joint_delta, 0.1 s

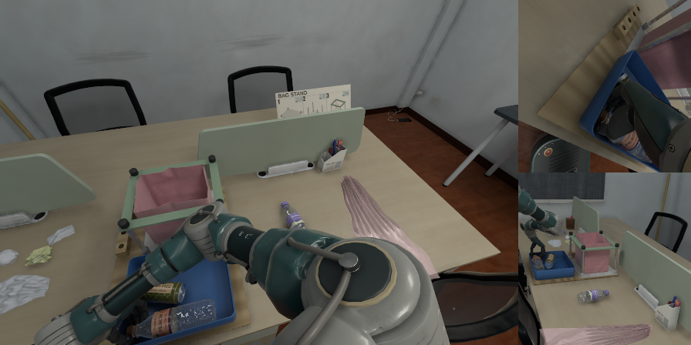R joints 54 7 -93 81 39 -96 111, 442 65 802, -32 0 -95, 78 -57 -27, 29, tips 14 22 125, 20 67 126, 4 64 125, -13 67 121, -27 62 109. Torso joints 790. Base. Head -50 45. Camera 105 -64 1514, 45 -54 -71, -76 -64 0

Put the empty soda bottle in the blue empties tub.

R500499501498503501495514t500495499i501510499m500510500r500507500l500511501 B500500500 E500500
